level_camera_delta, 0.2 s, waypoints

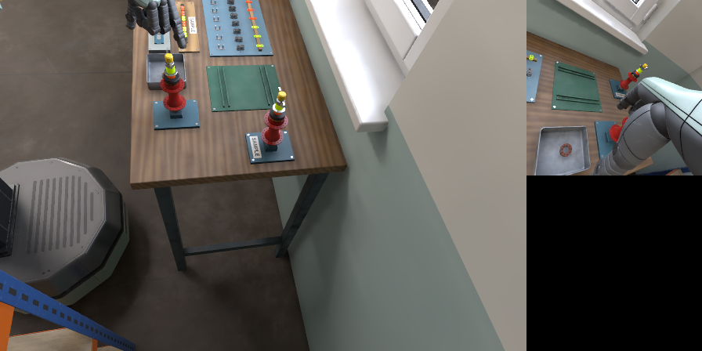R -180 525 689, 3 100 -7, 90 -6 -43, 83, tips 20 -14 147, 20 125 149, 8 52 89, -13 49 80. Base. Camera 1467, 11 85 52, 99 -13 0

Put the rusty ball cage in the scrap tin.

R500485495500499500500t500501500i500500500m500500500r500500500 B500500500
